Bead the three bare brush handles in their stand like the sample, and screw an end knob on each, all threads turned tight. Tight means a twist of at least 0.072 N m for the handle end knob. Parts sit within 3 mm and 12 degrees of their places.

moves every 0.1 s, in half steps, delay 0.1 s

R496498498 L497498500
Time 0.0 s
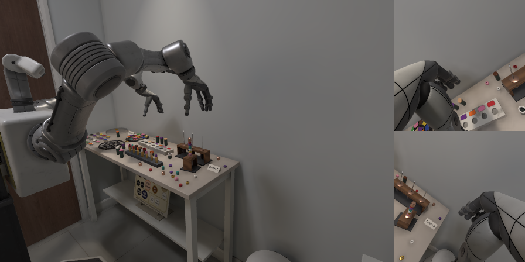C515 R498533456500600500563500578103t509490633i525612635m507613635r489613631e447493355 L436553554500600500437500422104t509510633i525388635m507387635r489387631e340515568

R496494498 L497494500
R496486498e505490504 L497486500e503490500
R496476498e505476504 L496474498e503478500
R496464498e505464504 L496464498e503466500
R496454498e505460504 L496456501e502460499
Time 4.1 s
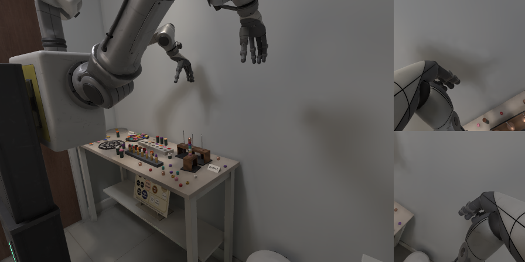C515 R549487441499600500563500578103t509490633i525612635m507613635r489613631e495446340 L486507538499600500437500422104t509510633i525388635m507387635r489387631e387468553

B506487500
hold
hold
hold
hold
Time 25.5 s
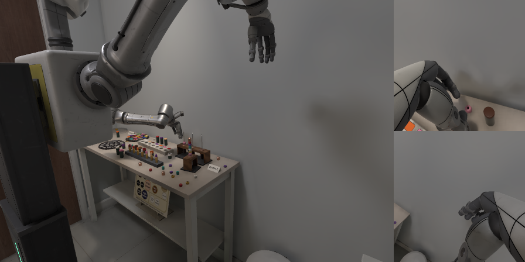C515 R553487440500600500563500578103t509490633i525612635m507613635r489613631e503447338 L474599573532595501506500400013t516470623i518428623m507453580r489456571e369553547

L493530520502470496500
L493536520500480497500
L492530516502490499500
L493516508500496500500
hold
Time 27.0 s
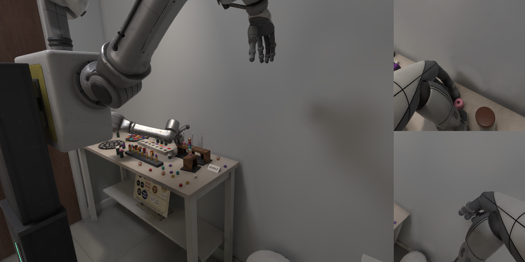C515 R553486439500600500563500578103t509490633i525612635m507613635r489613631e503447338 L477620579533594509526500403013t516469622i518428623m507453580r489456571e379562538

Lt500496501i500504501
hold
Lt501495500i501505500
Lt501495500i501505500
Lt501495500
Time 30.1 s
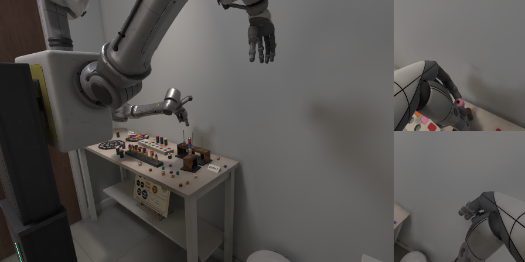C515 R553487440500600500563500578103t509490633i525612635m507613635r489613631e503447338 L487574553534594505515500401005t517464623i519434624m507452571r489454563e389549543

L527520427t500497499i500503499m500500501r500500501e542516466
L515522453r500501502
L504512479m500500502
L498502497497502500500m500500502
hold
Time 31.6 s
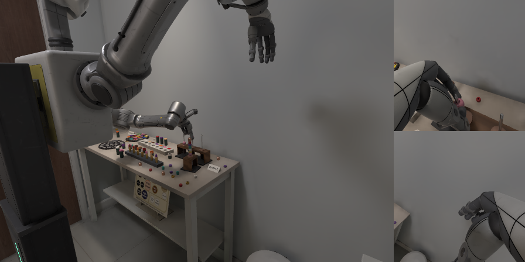C515 R553487440500600500563500578103t509490633i525612635m507613635r489613631e503447338 L493591536534594504512500401005t517464622i518434624m507452573r489455564e395558534

L496550498t500497499r500500501e494516489
L496528498t500499500i500501500r500500501
L497508500500498500500t500501500i500499500r500500499
Lr500500499
Lt500501500i500499500
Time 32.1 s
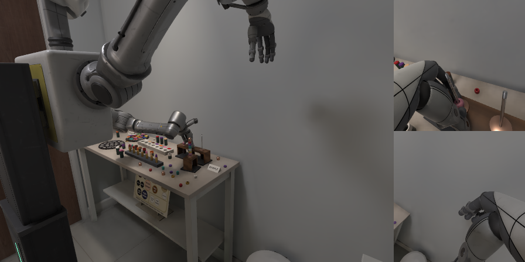C515 R553487440500600500563500578103t509490633i525612635m507613635r489613631e503447338 L493601537534594505513500401006t517464622i518433624m507452573r489455565e393561531

Lt500501500i500499500
Lt499503500i499496500
L497498500t499508500i499493500m500500502r500501502
Lt499509500m500501504r500501505
Lt499505500i500498500m500501505r500501505
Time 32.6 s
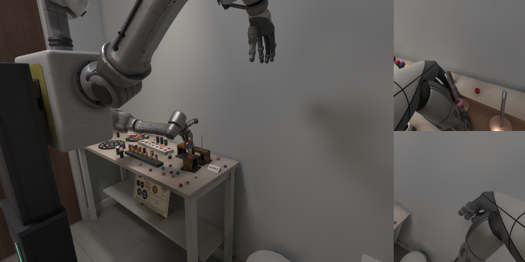C515 R553487440500600500563500578103t509490633i525612635m507613635r489613631e503447338 L493601537534594505513500401012t517468622i518429624m507452574r489456564e394561531

L497492500t500499500i500502500m500500505r500500505
L497466500t501495499i501504499m500500502r500500502
L497434500t500499500i500501500m500500502r500500502
L497408500t500499500i500502500e516468518
L493400500500502500500i500500501e515462523
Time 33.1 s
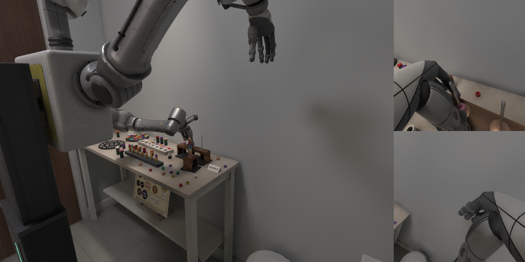C515 R553487440500600500563500578103t509490633i525612635m507613635r489613631e503447338 L493594537534594505513500401013t516470622i518429623m507453579r489456571e394560532

L469414509501510502500e485468534
L439442519501518504500e448480544
L413472528501524504500i500500499e410488551
L398496535501528504500e385494550
L393510534501530504500e372492543
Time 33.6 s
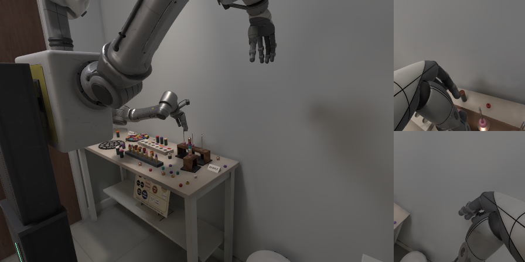C515 R554487440499600500563500578103t509490633i525612635m507613635r489613631e503447338 L482576540533594502502501400013t516470622i518429624m507453580r489456571e385553542

L393514531502530506500e368486535
L396514532504530505500e362478527
L396518532502530503500e358472518
L394518533502530503500e356464509
L394520533502530503500e359456500
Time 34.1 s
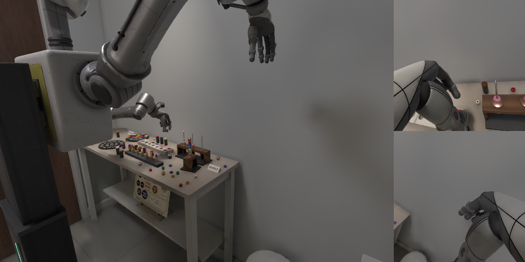C515 R553487440500600500563500578103t509490633i525612635m507613635r489613631e503447338 L454580548529596495474503403013t516470622i518429623m507453580r489456571e349549551

L396520532502530503500e363446492
L396522532502530503500e369438484
L397524533504530502500e379430477
L399526532504528502500
L399526532504528502500
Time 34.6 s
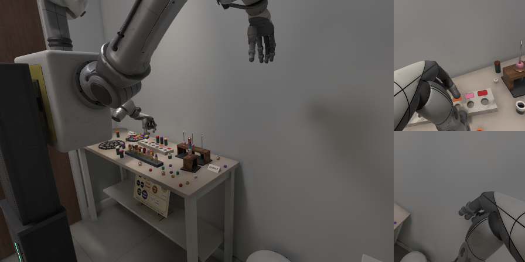C515 R553487440500600500563500578103t509490633i525612635m507613635r489613631e503447338 L427586557524597491448505415013t516470622i518429623m507453580r489456571e312534548

L397528530504530502500
L400530531504530502500
L402532530504530502500
L402534530504530502500
L402538530503528500500
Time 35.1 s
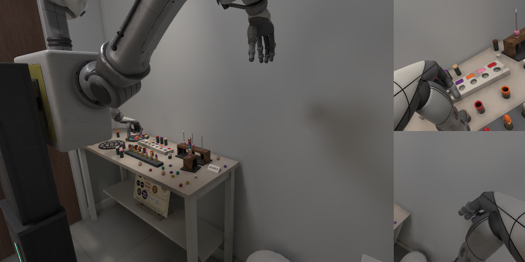C515 R553487440500600500563500578103t509490633i525612635m507613635r489613631e503447338 L400594565519598490427507432013t516470622i518429623m507453580r489456571e291514539

L406544529503522500500
L411550525503516500500
L431552518
L454550510500504500500
L478532504
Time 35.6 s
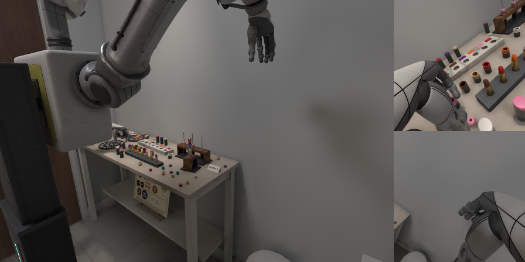C515 R553486440500600500563500578103t509490633i525612635m507613635r489613631e503447338 L376607573516598489416508447013t516470622i518429623m507453580r489456571e284509533

hold
hold
hold
hold
hold
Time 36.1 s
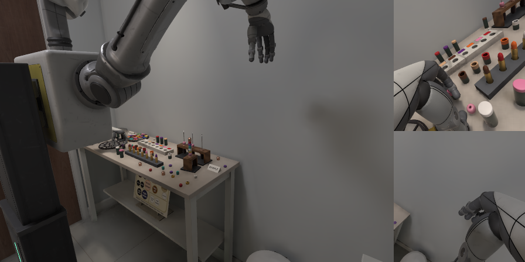C515 R553487440500600500563500578103t509490633i525612635m507613635r489613631e503447339 L374611574516598489415508447013t516470622i518429623m507453580r489456571e283511533

hold
L500498497
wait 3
L504510495
L507522492
L508530491
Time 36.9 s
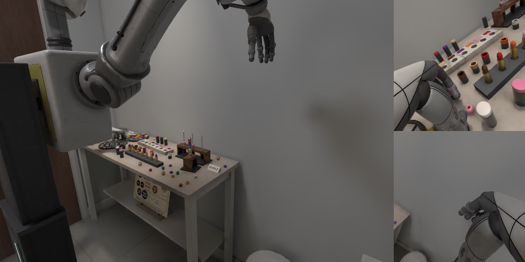C515 R553487440500600500563500578103t509490633i525612635m507613635r489613631e503447339 L374612573516598489415508447013t516470622i518429623m507453580r489456571e283512533

L507532492
L505532494
L504528495
L502516496
hold
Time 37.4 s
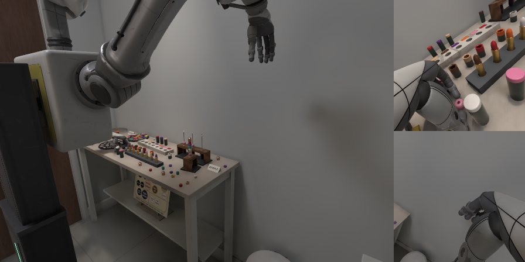C515 R553486440500600500563500578103t509490633i525612635m507613635r489613631e503447339 L376620572516598489415508447013t516470621i518429623m507453580r489456571e285521532

Lt500498501i500503501
Lt500497501i500504500
Li500505500
Lt501496501i501505500
Li501505500
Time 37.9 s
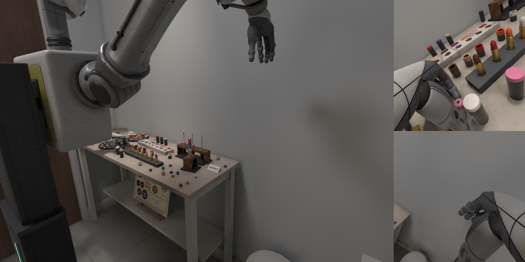C515 R553487440500600500563500578103t509490633i525612635m507613635r489613631e503447339 L376620572516598489415508447009t517468621i518433624m507453580r489456571e285521532

Lt501496501i501505500
Lt500500501i500501499
Lt500497499i500503498m500500498r500500498
Lt500496499i500504498m500500496r500500497
Lr500500497
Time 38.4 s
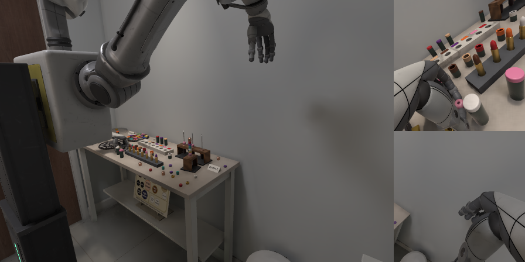C515 R553487440500600500563500578103t509490633i525612635m507613635r489613631e503447339 L376620572516598489415508447006t517466621i519436623m507453579r489456570e285521532

Lm500500496r500500497
L499500498m500500497r500500497
Lm500500497r500500497
Li501504498m500500497r500500497
hold
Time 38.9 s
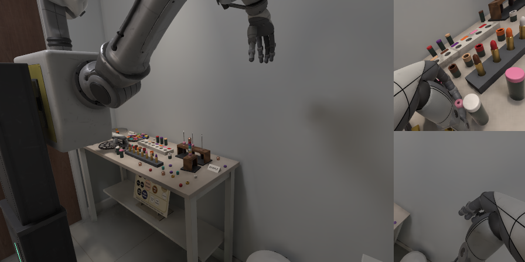C515 R553487440500600500563500578103t509490633i525612635m507613635r489613631e503447339 L376620572516598489415508447005t517466621i519436624m507453574r489456566e285521532

Lm500500497r500499498
hold
L499492498
L499480498m500499499r500499498
L500470497t500496499i500503499r500499499
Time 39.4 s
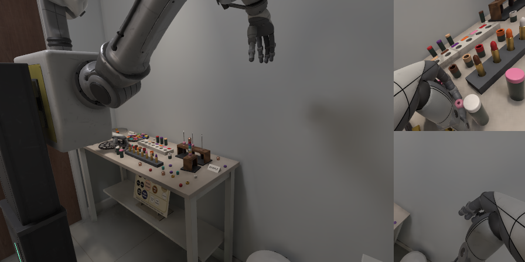C515 R553487440500600500563500578103t509490633i525612635m507613635r489613631e503447339 L376619572516598489415508447005t517466622i519436623m507453570r489455563e285521532

L500468497t500497500i500501500m500499501r500499500
L499462498m500500502r500500502
L500452497i500502499m500500503
L506436495500502500500t500498499r500501502
L517414492500504500500
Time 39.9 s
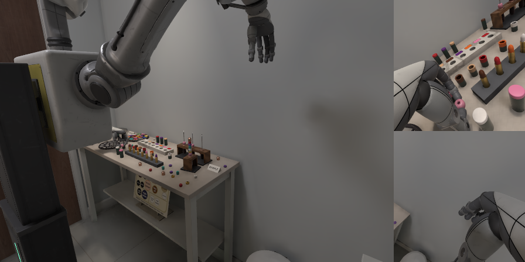C515 R553486440500600500563500578103t509490633i525612635m507613635r489613631e503447339 L376609572516598489415508447006t517466622i518435624m507452572r489455564e283512533

L529402488500504500500
L542404483500504500500
L557412476499506498500t500497499i500503499
L569422472499506498500e530456523
L577434469500506500500
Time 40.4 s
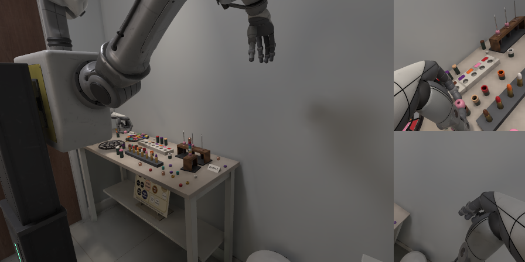C515 R553487440500600500563500578103t509490633i525612635m507613635r489613631e503447339 L388585568516598489413508451006t517466622i519436624m507452573r489455565e287493536

L584442468t500496499i501504499
L592450465500504500500t500497499m500500499r500500499
L595460463500506500500i500503499m499500500
L596466464500506500500
L599472465499506498500r500500501
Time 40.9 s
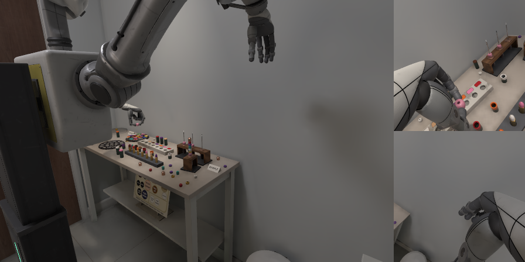C515 R553487440500600500563500578103t509490633i525612635m507613635r489613631e503447339 L411572559515598488411508455006t517466622i519436624m507452572r489455564e297494544

L600478464
L599484462502504499500m500500501
L599486462502506499500e593540542
L599488462502506499500e602536538
L599492462502504499500e603534532
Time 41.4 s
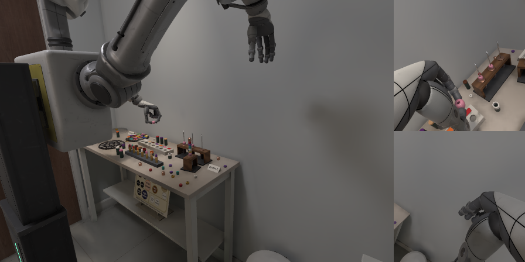C515 R553486440500600500563500578103t509490633i525612635m507613635r489613631e503447338 L438568550514598487409508459006t517466622i518436624m507452573r489455565e318505557

L599498462502504499500
L600500464500504500500
L600500464499504498500t500497499i501504498m500500499
L599504462500504497500t500496499r500500499
L599508462502504499500i501505498m500500498r500499498e612524498
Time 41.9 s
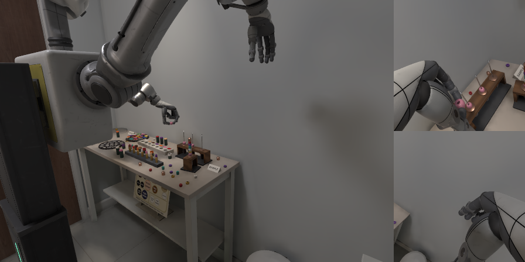C515 R553487440500600500563500578103t509490633i525612635m507613635r489613631e503447338 L466568540513598486407507463005t517466622i519436624m507452573r489455565e346513563

L598510463502506499500m500500498e610518492
L598512463r500499498e605520485
L596516464500504497500t500495499m500500499
L596518464
L587522469
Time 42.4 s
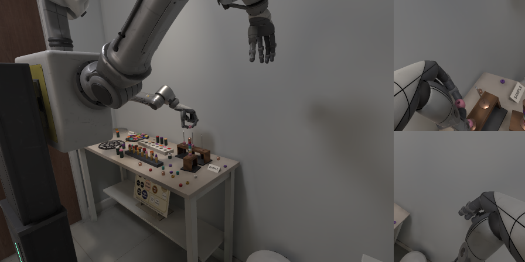C515 R554487440500600500563500578103t509490633i525612635m507613635r489613631e503447338 L493572530513598486406507467005t517466622i519436624m507452570r489454562e375519560

L569524475
L543520484
L515510493
Lt500496499i500504499
Lt500498499i500502499m500500501r500500501
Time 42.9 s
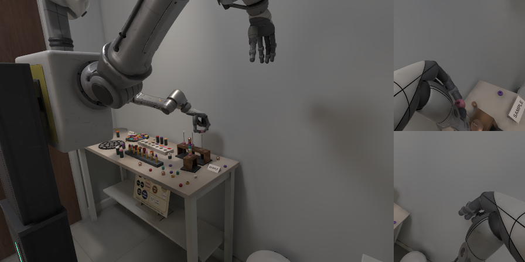C515 R554487440500600500563500578103t509490633i525612635m507613635r489613631e503447338 L506577525513598486406508467005t517465622i519436624m507452570r489454562e391524554

Lm500500502r500501502
hold
Lm500500502r500501502
hold
L496498501
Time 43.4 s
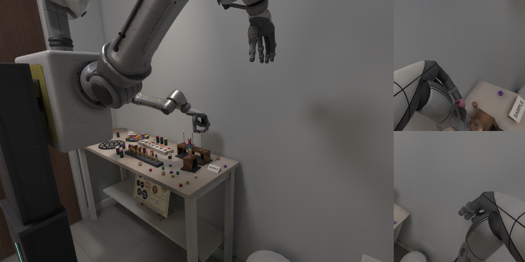C515 R554487440500600500563500578103t509490633i525612635m507613635r489613631e503447338 L506577525513598486406508467006t517466621i518435624m507453572r489455565e391525554

hold
hold
hold
L498506501
L498514501
L498520501
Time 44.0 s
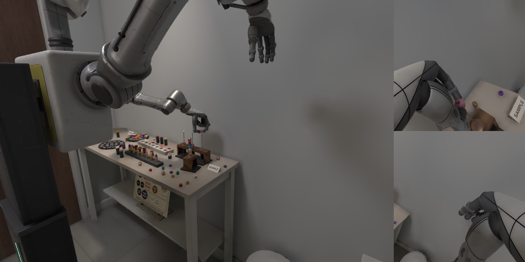C515 R553487440500600500563500578103t509490633i525612635m507613635r489613631e503447338 L506577525514598486406508467006t517466621i518435624m507453573r489455565e390525554

L497524500e504510495
L497538500
L497552500
L497562500
L497564500
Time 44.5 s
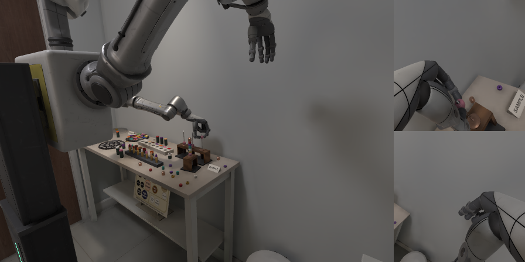C515 R553487440500600500563500578103t509490633i525612635m507613635r489613631e503447338 L506587526513598486406508467006t517466621i518435624m507453573r489455565e390530552

L497560500
L497548500t500498500
L496528498t500499500i500501500
Lt500501500i500499500
L497498500500498500500
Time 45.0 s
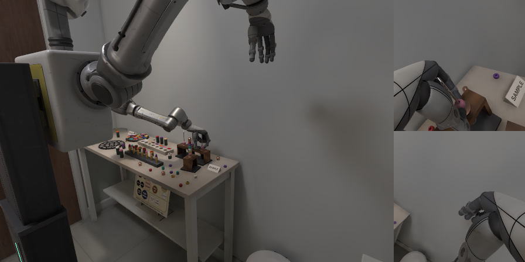C515 R553487440500600500563500578103t509490633i525612635m507613635r489613631e503447338 L506601525513598486406508467006t517466622i518435624m507453573r489455565e390540548

Lt500501500i500499500
Lt500501500i500499500
Lt499503500i499497500
Lt499506500i499493499m500500502r500500502
Lt499505500m500501504r500501504
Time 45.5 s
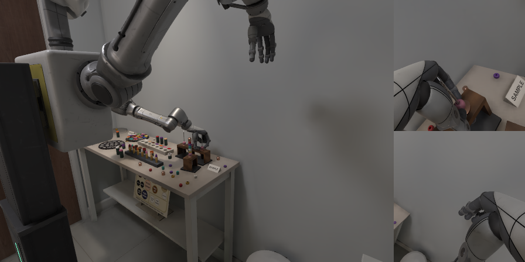C515 R553487440500600500563500578103t509490633i525612635m507613635r489613631e503447338 L506601525513598486406508466009t517468622i518433624m507452573r489455565e390540548

Lt500502500m500500505r500501505
L497492500t500498500i500501500m500500505r500501504
L497464500t500499500e504472512
L497432500t500497500i500504499m500500499r500500499e506450521
L497404500i500501500m500500501r500500501
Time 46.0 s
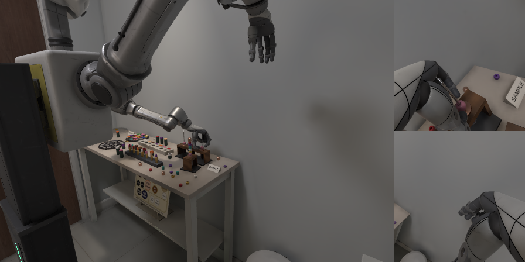C515 R553487440500600500563500578103t509490633i525612635m507613635r489613631e503447338 L506598525513598486406508466014t516471622i518428623m507453579r489457571e390538549

L494392495i500502500m500500501r500500501
L475402477500504503500i500500501
L454422452500506503500
L436444433500506503500e478466517
L427460425498508504500
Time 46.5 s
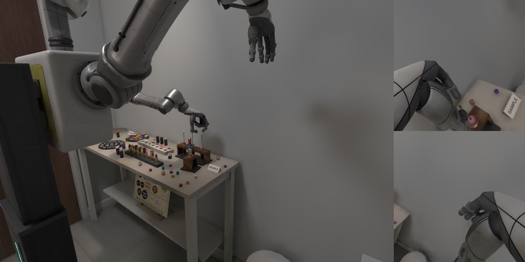C515 R554487440500600500563500578103t509490633i525612635m507613635r489613631e503447338 L502574521513598486406507468012t517469622i518429624m507453580r489457571e388524555

L424476420498508504500
L421494417498508504500
L422516418498508504500e484522499
L425536421498508504500
L434558430498508504500
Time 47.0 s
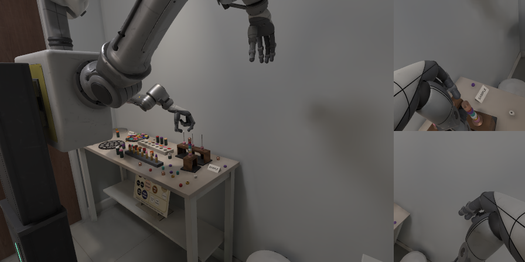C515 R553487440500600500563500578103t509490633i525612635m507613635r489613631e503447338 L482570500510598485404505474012t517469622i518429624m507453580r489457571e382524557

L444578440499508506500
L456592456499508506500e484566479
L466602465498508504500e480566477
L476608475498508504500e476566475
L485608484500508503500e477564473
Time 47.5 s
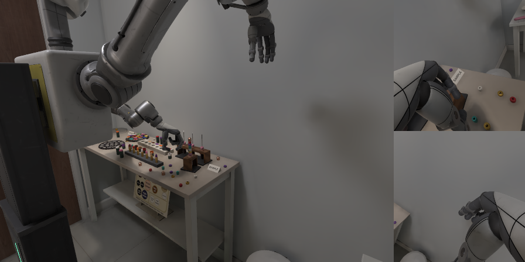C515 R553487440500600500563500578103t509490633i525612635m507613635r489613631e503447338 L469591486505599484402502481012t517469622i518429624m507453580r489457571e378541552

L491594492e481554475
L492574496e483542478
L496540498
L497512500
L497500500
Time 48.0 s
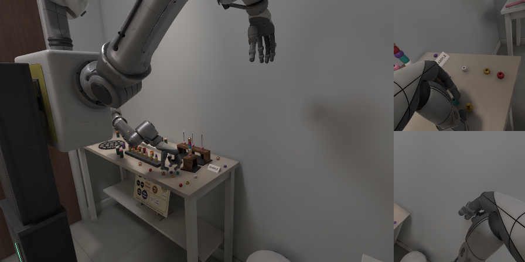C515 R553487440500600500563500578103t509490633i525612635m507613635r489613631e503447338 L467612483503599483401500484012t517469622i518429624m507453580r489457571e373553546

hold
L499500498
L501514494
L504530492
L504538492
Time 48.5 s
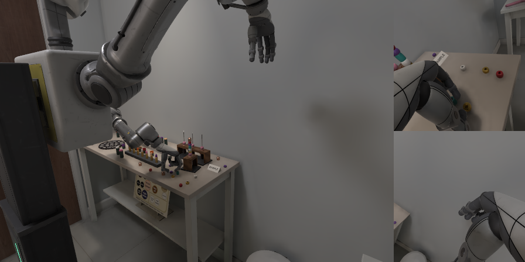C515 R553487440500600500563500578103t509490633i525612635m507613635r489613631e503447338 L467615482503599483401500484012t517469622i518429624m507453580r489457571e373555545

L503534490
L501520494
L499506498
hold
L497504500498500501500t500499501i500501501
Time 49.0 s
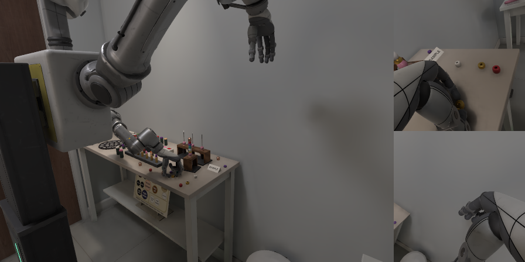C515 R553487440500600500563500578103t509490633i525612635m507613635r489613631e503447338 L468620481503599483401501484011t517469622i518430623m507453580r489457571e373559542

Lt500496501i500504501
hold
Lt501495500i501504500
Lt501495500i501505500
Lt501495500
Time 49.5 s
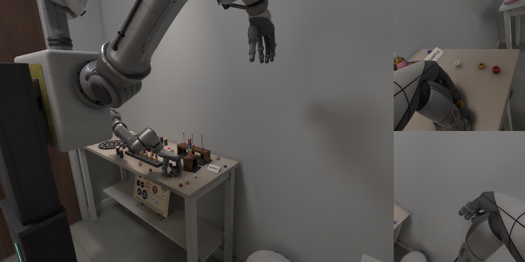C515 R553487440500600500563500578103t509490633i525612635m507613635r489613631e503447338 L468620481503598483401500484005t517465622i519434623m507453580r489457571e373559542

Lt500499500i500501500
Lt500498499i500502499m500500498r500500497
Lm500500496
L496502501t500497499i500503499r500500497
L496500501m500500497r500500497
Lm500500497
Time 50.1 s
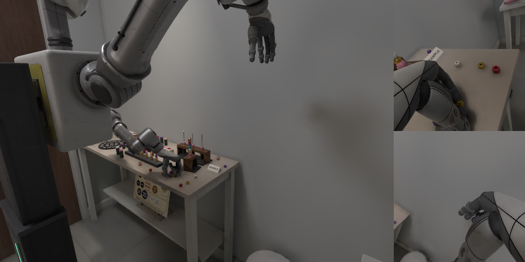C515 R553487440500600500563500578103t509490633i525612635m507613635r489613631e503447338 L468621481503598483401500484004t517464622i519435623m507453576r489457568e373559542

hold
Lt500497500m500500498r500499498
hold
L497498500
L497490500
L497480500
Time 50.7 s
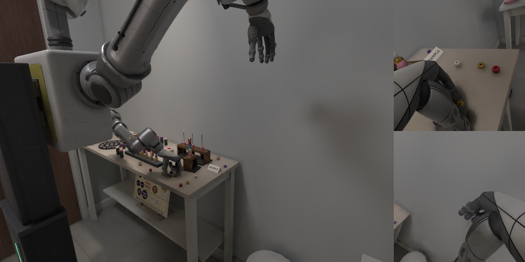C515 R553487440500600500563500578103t509490633i525612635m507613635r489613631e503447338 L468620481503598483401500484003t517463622i519435623m507453573r489456565e373559542

L497472502e507482512
L498472501e510480513
L497472500e508484511
L497474500e506486508
L497484500e504490505
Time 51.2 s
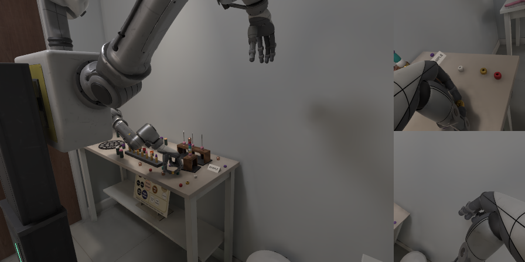C515 R553487440500600500563500578103t509490633i525612635m507613635r489613631e503447338 L468614481503598483401500484003t517463622i519435623m507453573r489456565e375555544

hold
hold
L498472501500496500500
L498444504500492500500
L500420513500490500500e514460522
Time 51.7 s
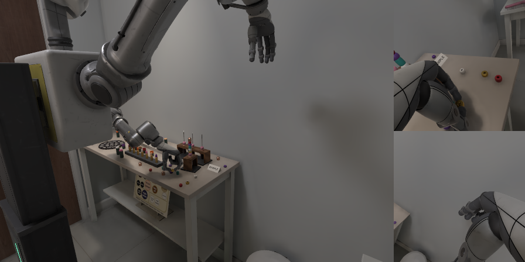C515 R553487440500600500563500578103t509490633i525612635m507613635r489613631e503447338 L468611481503598483401500483003t517463622i519435623m507453573r489456565e375554545

L502408526500488500500e515446529
L504406542500486500500e509438531
L506414554500486500500e501436532
L508424567500486500500e491436532
L510434576500486500500e485438529
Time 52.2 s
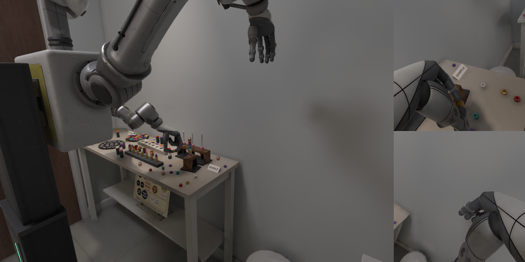C515 R553487440500600500563500578103t509490633i525612635m507613635r489613631e503447338 L470588490505598483404500472003t517463622i519435623m507453573r489456565e377540552

L512444584500486500500e479442526
L512456592500486500500e477446523
L514468597502486499500
L515476599502486499500
L514484600500486500500
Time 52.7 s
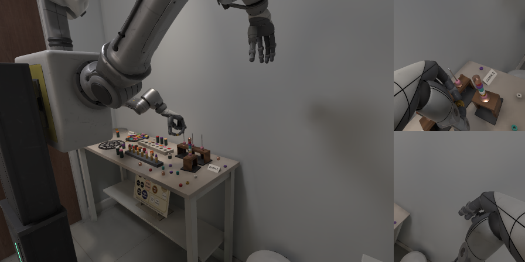C515 R553487440500600500563500578103t509490633i525612635m507613635r489613631e503447338 L474575513507598484408500460003t517463622i519435623m507453573r489456565e371526559

L514490600500486500500
L514502600502486499500
L514510597502488499500e492488503
L511518580
L506522558t500497499
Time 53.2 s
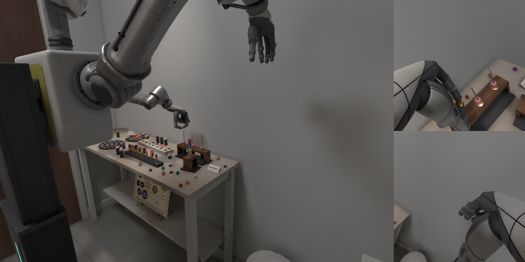C515 R553487440500600500563500578103t509490633i525612635m507613635r489613631e503447338 L478574540509598484414500449003t517463622i519435623m507453573r489456565e366520561

L501516532
hold
hold
hold
hold
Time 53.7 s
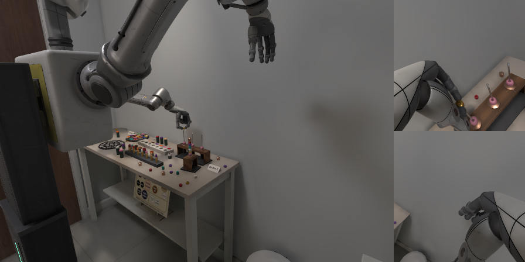C515 R553487440500600500563500578103t509490633i525612635m507613635r489613631e503447338 L480577548509598485414500448003t517463622i519435623m507453573r489456565e365521561

Lt499497499
L497504500t499497499
L497512500t499497499
L496520501t499497499
L498526501t499497499
